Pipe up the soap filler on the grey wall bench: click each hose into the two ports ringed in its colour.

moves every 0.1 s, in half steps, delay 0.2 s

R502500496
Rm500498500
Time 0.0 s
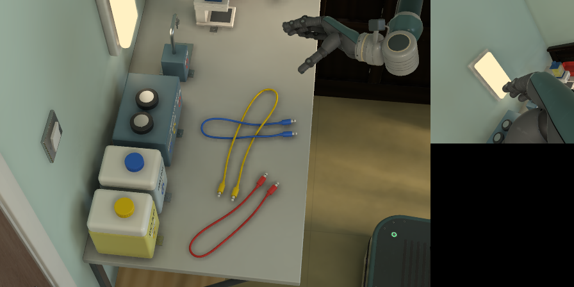C558 R526800497408534482479495598096t515488623i521606624m504606625r487607622l472604602e605784557

Ri498500500m500481499r500489501l500498501
Ri496500500m500456485r500458494l502476507
Ri495500500m502445462r502437467l506446496
Rm502458456r503449447l507439468
Ri498500500m502482469r502476456l505461455
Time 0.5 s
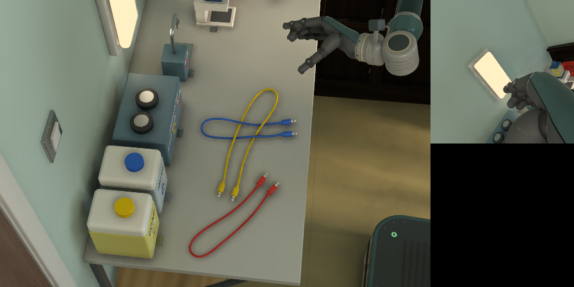C558 R526800497408534481479496598086t515488623i518605624m504573618r487578620l473590608e605784557

Rr501496479l501489465
Rm500499494l500501483
Rm500500495r500500498
Rr500501496l501500497 B502502505
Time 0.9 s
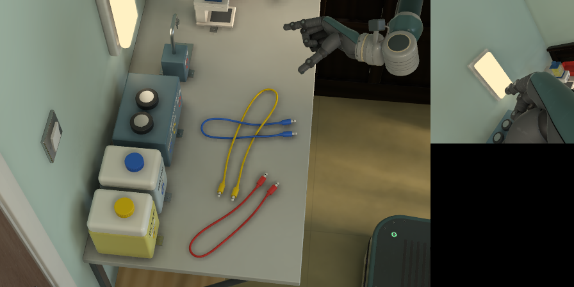C558 R526800497408534482479496598071t515488623i516605624m506544579r490539570l478539564e605784557

B509508516
Rr500500498 B518517534
Rr500500499 B527525550
B533532564
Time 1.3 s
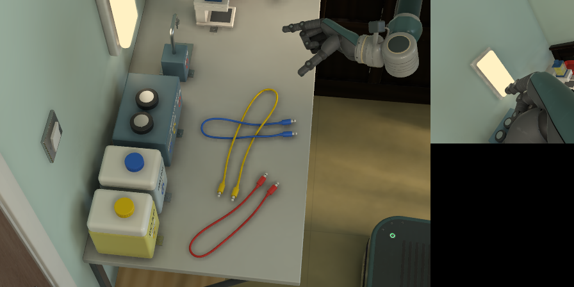C558 R525799494408533479476496597072t515488623i516606624m506544574r490540567l479539560e603784556

B537537571
B539539575
B538538574
B535535569
